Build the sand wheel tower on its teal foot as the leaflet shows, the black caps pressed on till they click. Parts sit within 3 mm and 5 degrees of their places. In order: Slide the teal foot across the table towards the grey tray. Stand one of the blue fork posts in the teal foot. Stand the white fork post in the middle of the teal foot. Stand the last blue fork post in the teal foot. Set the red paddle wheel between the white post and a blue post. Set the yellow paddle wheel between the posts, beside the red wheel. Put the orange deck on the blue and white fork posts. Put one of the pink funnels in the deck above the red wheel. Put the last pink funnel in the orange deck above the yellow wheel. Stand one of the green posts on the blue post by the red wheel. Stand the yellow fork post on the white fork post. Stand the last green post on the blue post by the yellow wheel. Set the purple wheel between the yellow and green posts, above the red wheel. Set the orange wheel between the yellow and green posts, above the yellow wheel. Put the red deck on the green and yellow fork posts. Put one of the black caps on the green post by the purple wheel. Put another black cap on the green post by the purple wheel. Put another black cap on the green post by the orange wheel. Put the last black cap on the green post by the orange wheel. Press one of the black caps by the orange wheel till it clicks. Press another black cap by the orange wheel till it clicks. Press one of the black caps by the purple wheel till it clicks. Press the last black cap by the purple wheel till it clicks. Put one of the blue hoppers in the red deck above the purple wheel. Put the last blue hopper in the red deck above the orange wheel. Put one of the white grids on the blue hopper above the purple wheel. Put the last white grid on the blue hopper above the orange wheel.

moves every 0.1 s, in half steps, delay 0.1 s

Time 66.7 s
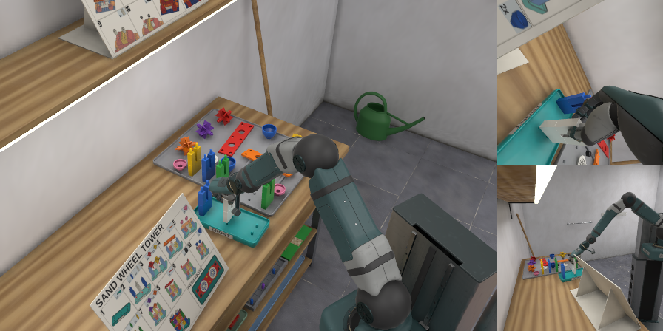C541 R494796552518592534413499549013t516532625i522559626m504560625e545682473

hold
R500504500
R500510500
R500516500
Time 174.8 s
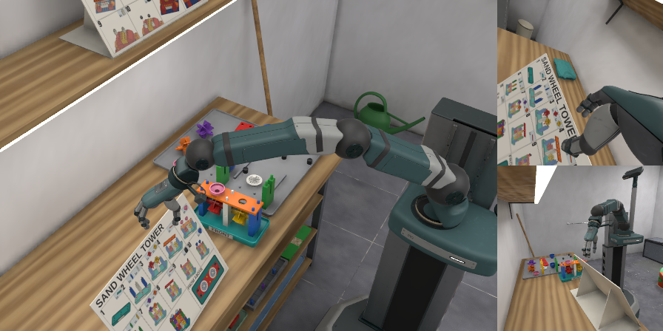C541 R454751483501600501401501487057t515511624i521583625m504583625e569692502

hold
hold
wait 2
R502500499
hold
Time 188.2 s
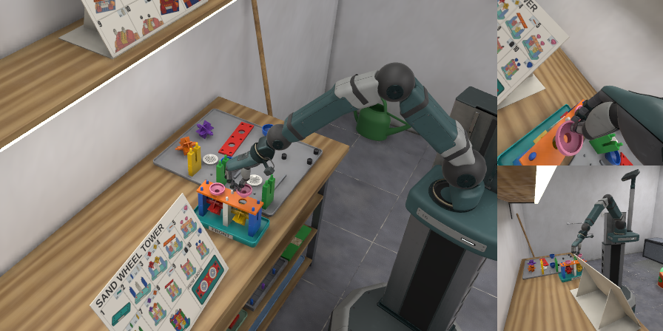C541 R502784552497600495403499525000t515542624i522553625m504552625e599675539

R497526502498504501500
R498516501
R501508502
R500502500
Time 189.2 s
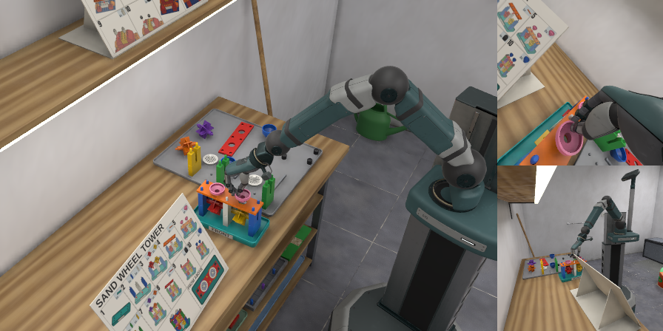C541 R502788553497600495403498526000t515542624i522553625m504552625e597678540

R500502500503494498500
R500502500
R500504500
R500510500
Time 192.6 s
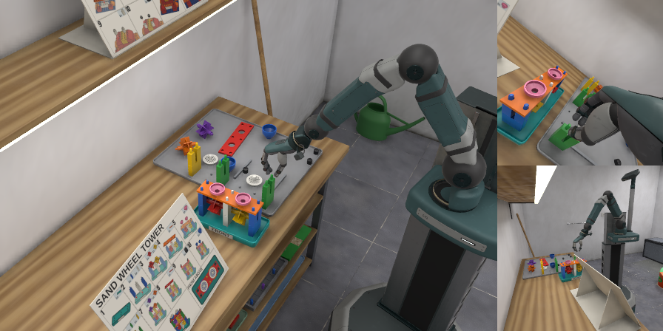C541 R531784573494599490414499551012t515533624i521560625m504560625e614665546

R500500500500500500500
R494504506t500490500i500510500m500510500
R482508517
R479516519
R486524512500500500500
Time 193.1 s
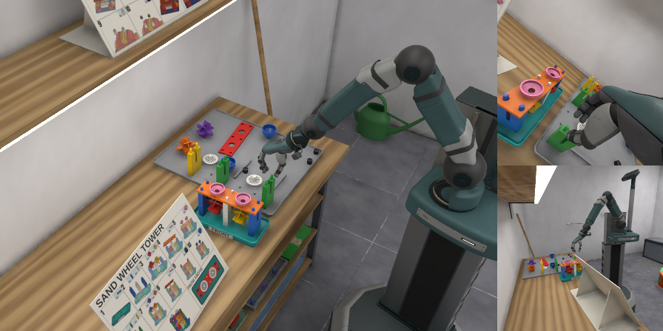C541 R529785575494599490414499551028t515525624i521568625m504569625e613666547

R496522505500500500500
R499514503
hold
R501502502
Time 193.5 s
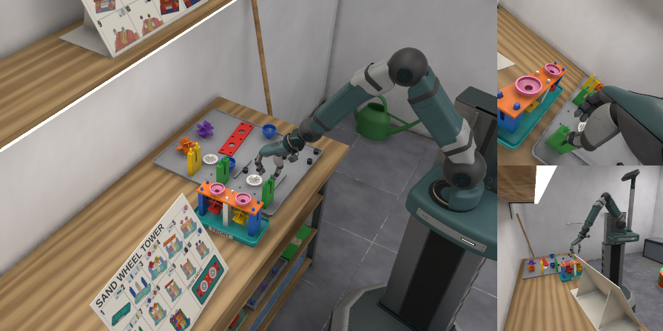C541 R527789576494599491414500551032t515524624i521570625m504570626e609669549

hold
hold
hold
R496516498
R493532495
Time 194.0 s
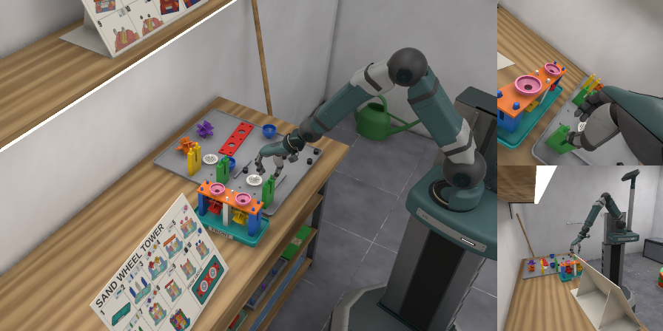C541 R527790576494599491414500551032t515524624i521570625m504570626e608670549

R495544496
R499544498
R500542500
R500536500
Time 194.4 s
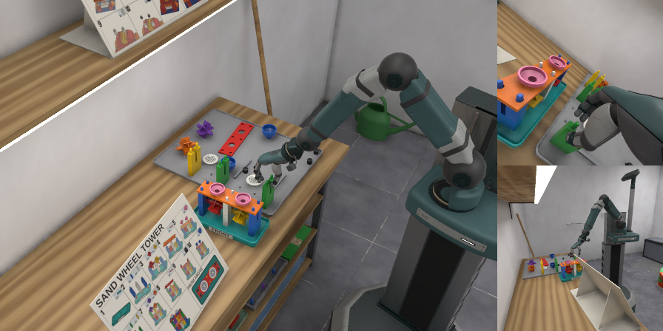C541 R527798576494599490414500551032t515524624i521570625m504570626e604674550

R500522500
hold
R500500500
hold
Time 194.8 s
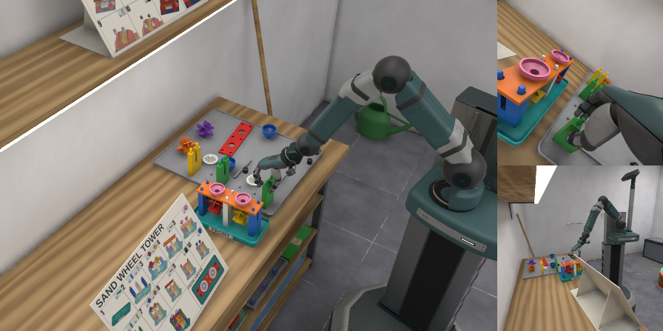C541 R527802576494599490414500551032t515524624i521570625m504570626e602677551

Rt500505500i500496500m500495500
hold
Rt500505500i500496500m500494500
Rt500504500i500496500m500494500
Rt500504500i500496500m500494500
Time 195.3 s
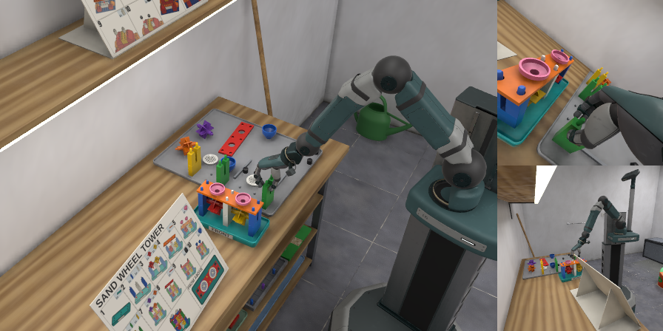C541 R527802576494599490414500551022t515529624i521566625m504565626e602677551

Ri500496500m500494500
Rt500499500i500496500m500499499
Ri500496500m500500499
Ri500496500
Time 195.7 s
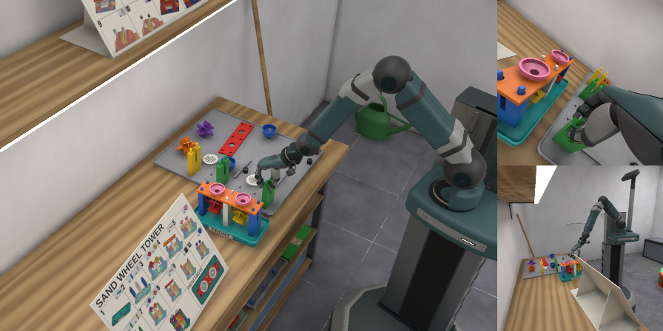C541 R527802576494599490414500551016t515530625i521562625m504561626e602677551

hold
Rt501509498i499497499m500498499
Rt502516495i499493497m500495498
R500498500t502521493i499489495m500494497
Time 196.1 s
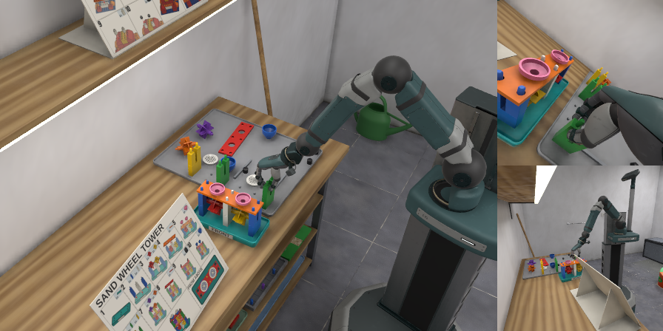C541 R527802576494599490414500551016t515529624i521559626m504561625e602677551

R498482501t502519494m500494498
R494462501i499488496
R482448508
R467440514499502498500
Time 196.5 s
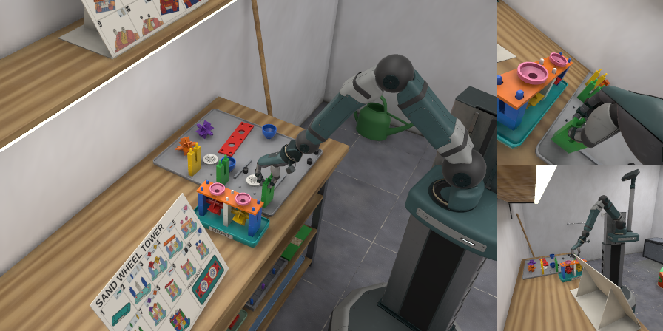C541 R526799576494599490414500551013t515532624i521559625m504560625e603675551

R453434522
R443432526
R438428529
R438428529
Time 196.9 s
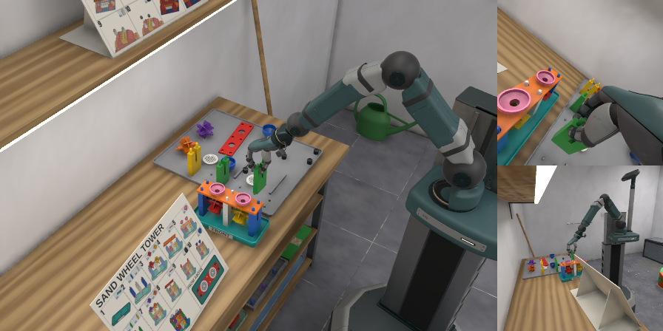C541 R517785580495599490414501551013t515532624i520560625m504560625e606672550

R439428530
R439430530
R443434528501502502500t501517494i500487495m500494497
R448438525
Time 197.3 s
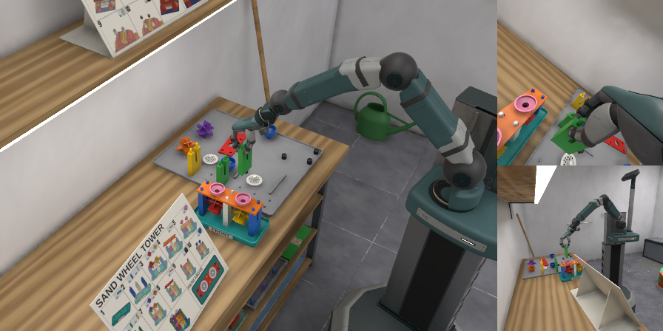C541 R504770586495599490414501552013t515532624i520560625m504560625e604674551

R460452518
R473468513
R486486508
R495494503
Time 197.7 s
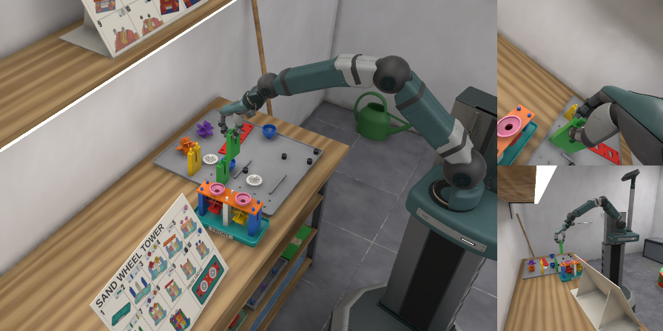C541 R495760591494599490415501552013t515532624i521559625m504560625e601677552

hold
hold
B501500500
B510500505
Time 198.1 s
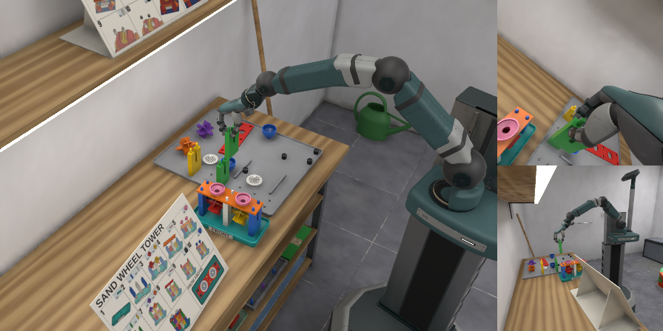C541 R494759591494599490415500552013t515532624i521559625m504560625e601678552

B525500512
B540501519
B547501522
R499500498 B544501520
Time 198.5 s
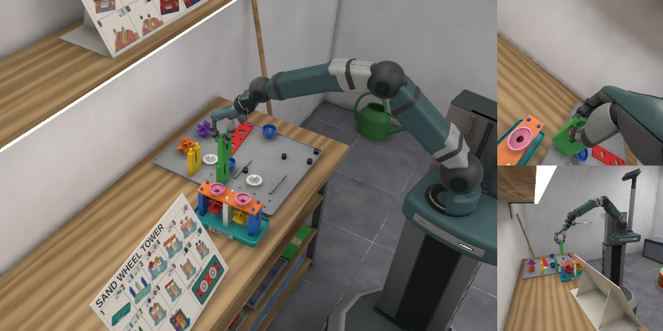C541 R484759574494599490412500548013t515532624i521559625m504560625e591678538

B532500514
R504498505 B516500507
hold
hold
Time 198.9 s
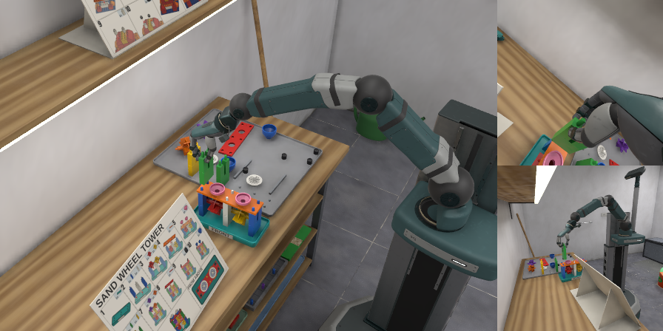C541 R475759559495599490411500545013t515532624i521559625m504560625e585678529

hold
hold
hold
hold
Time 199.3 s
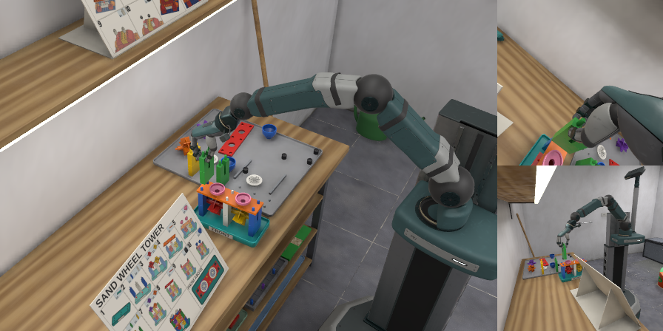C541 R476759559495599490411500545013t515532624i521559625m504560625e585678529

R492512511503498501500
R483526519
R485534516t500517495
R494532507
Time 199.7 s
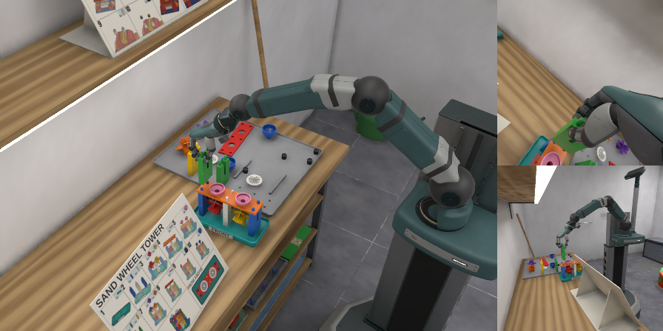C541 R474762561495599491410499545013t515532624i521559625m504560625e583680530

R500520500
R500510500
hold
hold
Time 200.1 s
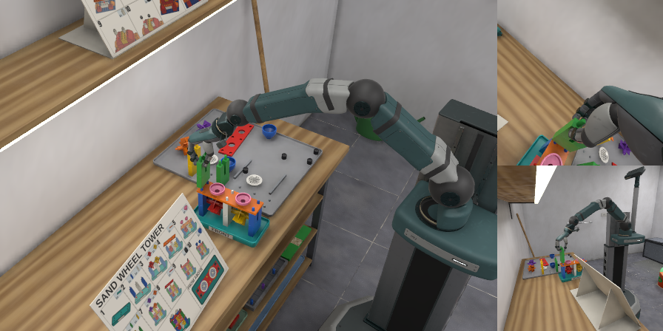C541 R473766562495599491411499545013t513531624i521559625m504560625e582683531

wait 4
R501500502
Rt502518494i500489496m501493497
hold
R500498500500498500500
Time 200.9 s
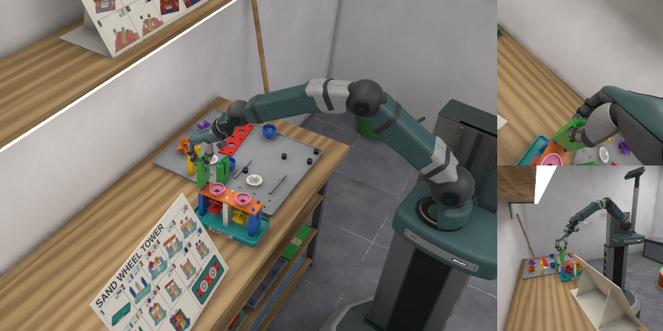C541 R473767562495599491411499545013t513531624i521558625m504560625e581683531

hold
R501500502500500500500
R503502505499502498500
R503502507496504497500
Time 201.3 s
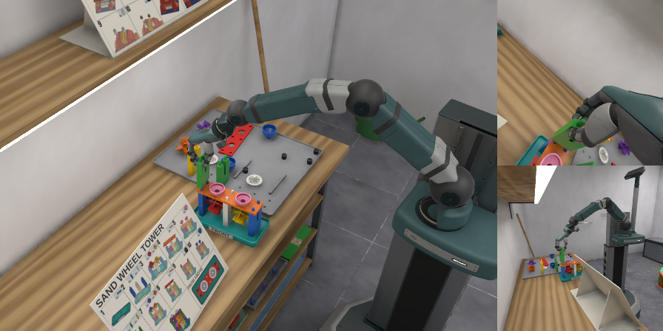C541 R473767563495599491410499545013t514531624i522558625m504560625e581683531

R502502508496504495500
R501502506496504497500t503518494
R501504502
R500506500
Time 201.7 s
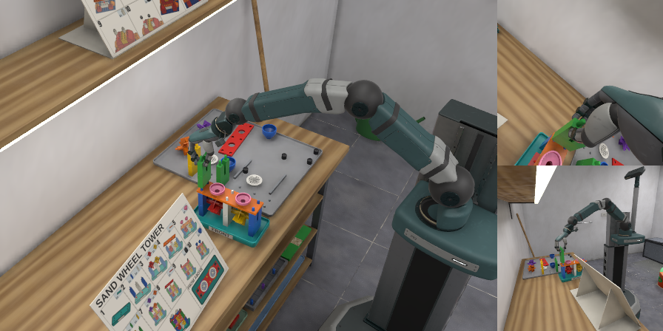C541 R474767564497599489412503547013t514531624i522558625m504560625e581684532

R500512500
R501516502
R501518502
R500514500
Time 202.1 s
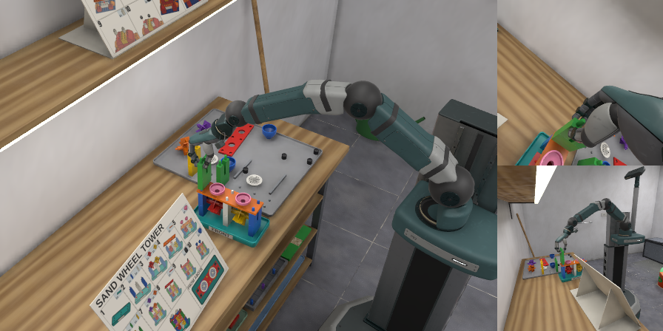C541 R474770564497599489412502547013t514531624i522558625m504560625e580685532

hold
hold
hold
Rt501509498i499494498m500497499
Rt501500500i500499500m500499500
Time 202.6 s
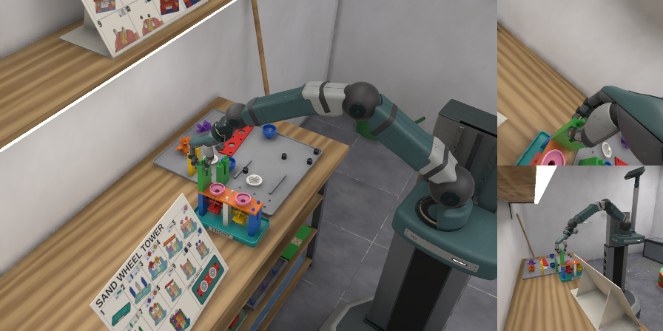C541 R474771564497599489412502547013t514531624i522559625m504560625e580685533

Rt500498500i500502500m500502500
Rt500496500i500504500m500504500
Rt500493500i500511500m500510500
Rt500493500
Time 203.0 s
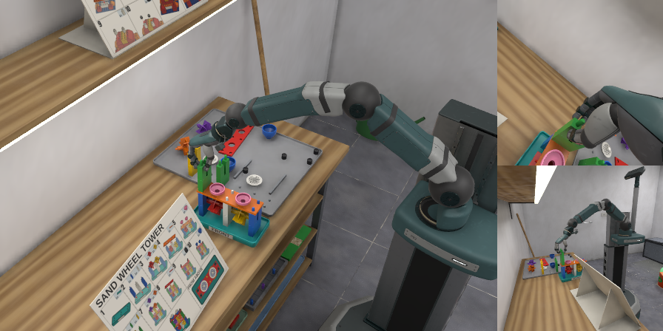C541 R474771564497599489412502547023t514526624i522564625m504564625e580685533

Rt500497500
Ri499502500
hold
Rt501500500
R502488499
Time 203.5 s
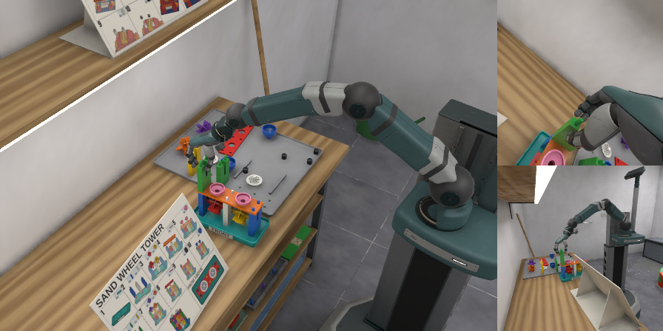C541 R474771564497599489412502547032t515523624i521570625m504570625e580685533

R500466500
R494448501504494500500
R486440502511486499500
R475450503516478501500
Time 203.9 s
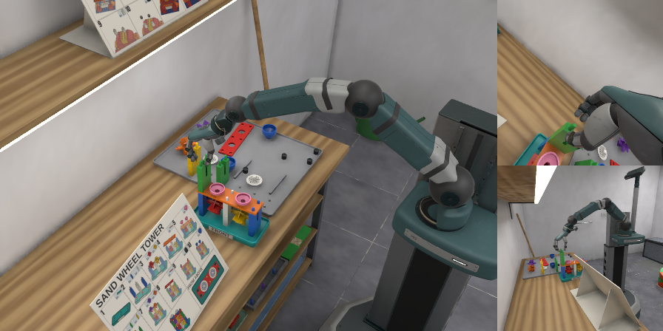C541 R473764564497600491410501544032t515523624i521570625m504570625e581684532

R468470502521474501500
R466486503522472500500
R466488503523472502500
R470490501521476501500
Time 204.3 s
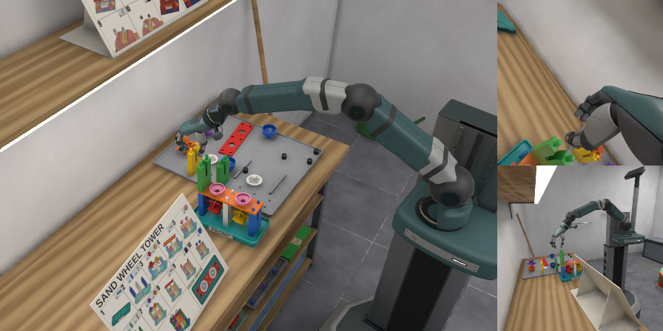C541 R466758566497600505404496526032t515523624i521570625m504570625e579686532

R479492501516482501500
R487496502509488500500
hold
hold
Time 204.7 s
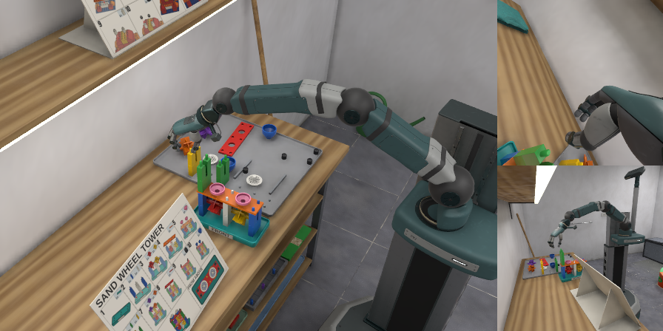C541 R462756566496599515401493514032t515523624i521570625m504570625e577689532

R500500500
hold
B503500496
B511500484
B522499467
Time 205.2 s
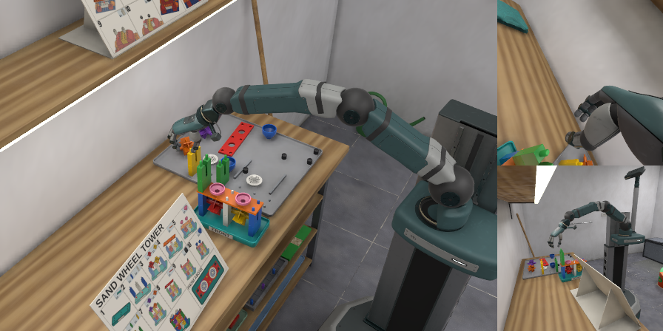C541 R462756569496599515401493516032t515523624i521570625m504570625e576690532

R497502499500500500500 B533499452
R498502501 B541498442
B546497434
R501500502 B548497430
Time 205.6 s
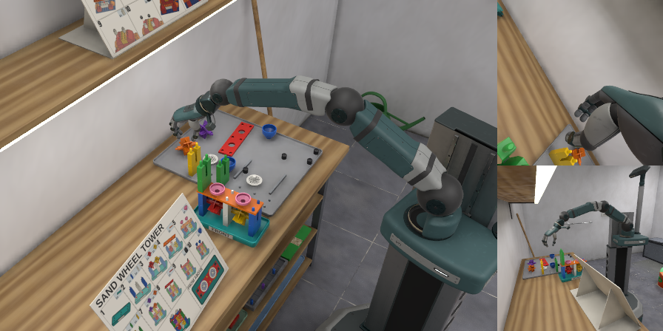C541 R462756588498599515406493532032t515523624i521570625m504570625e567690533

B547497434
B542498441
B534498451
B524499464
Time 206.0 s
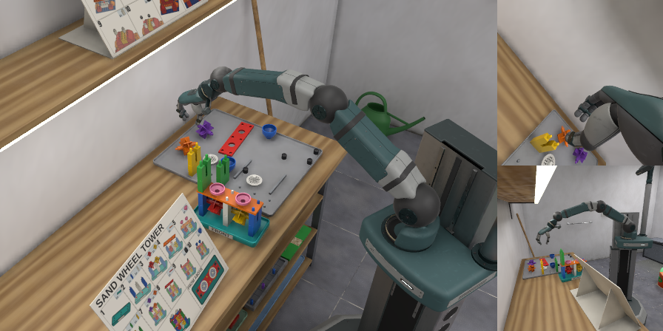C541 R464756608501599515413493548032t515523624i521570625m504570625e559690535

R501498501 B513499481
R500498497
hold
hold
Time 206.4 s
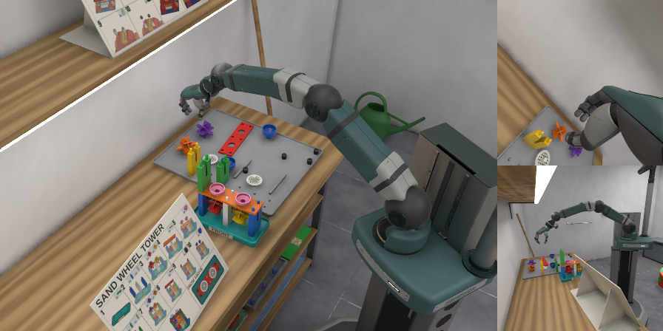C541 R464756611502599515414493551032t515523624i521570625m504570625e557690536

hold
hold
R500500500
R500500500
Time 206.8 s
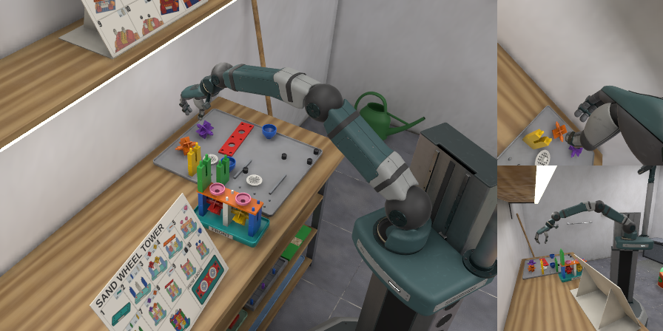C541 R465756612501599515414493551032t515523624i521570625m504570625e557690536

hold
hold
R497516503
R493536505
R489560506
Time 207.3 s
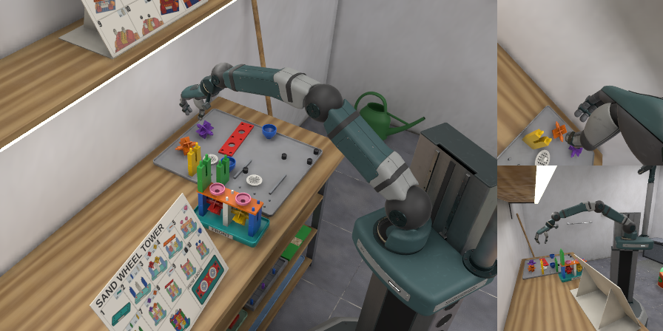C541 R464758612502599515414493551032t515523624i521570625m504570625e556692536

R488574508
R486582509
R485584511501498501500
R488580508
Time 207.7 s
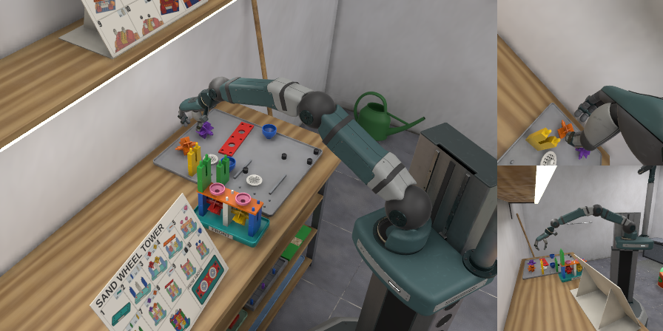C541 R462772614502599515414494551032t515523624i521570625m504570625e553699539

R492570506
R497550503
R499534501500500500500
R500518500
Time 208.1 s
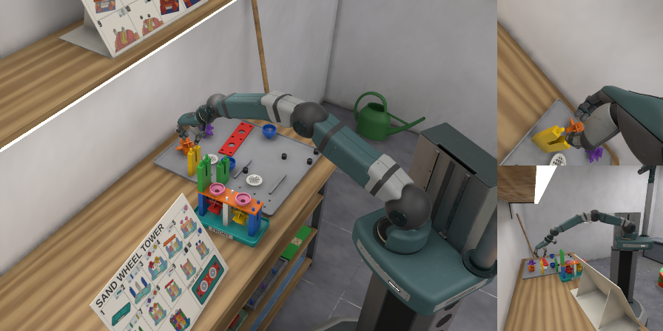C541 R460787615501599516414493551032t515523624i521570625m504570625e550708541

R500508500
R500502500
hold
hold
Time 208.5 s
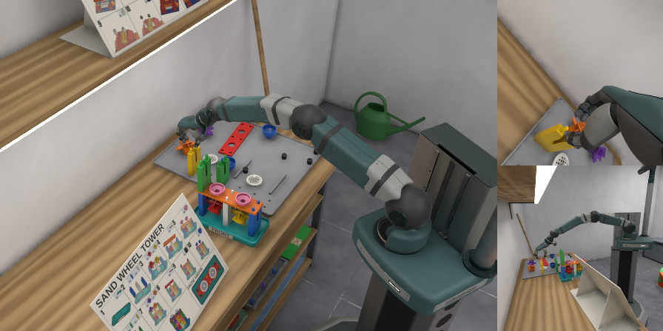C541 R460789615501599516414493551032t515523624i521570625m504570625e550710541

hold
R500500500
R499500499
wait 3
R500516497
R500534497
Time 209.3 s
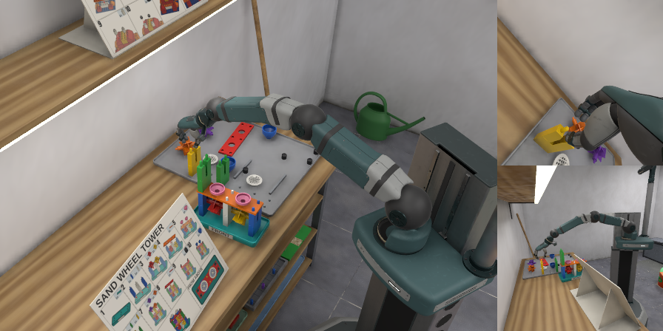C541 R460789615501599516414493551032t515523624i521570625m504570625e550710541

R499544499
R500544500
R500542500
R500536500
